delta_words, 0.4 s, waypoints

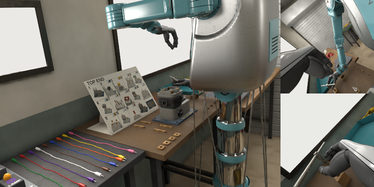R 193 395 1609, -100 2 -4, -4 0 100, 29, tips 15 25 124, 21 69 125, 4 69 126. L 168 116 1330, 28 94 20, -76 34 -56, 4, tips 15 -37 124, 24 -56 125, 6 -56 125. Base. Camera 498, -3 26 96, 99 10 0

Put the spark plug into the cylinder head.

R right 5 close 1t500500500i500500500m500500500 L down 4 open 6t500505500i500495500m500495500 B500501500
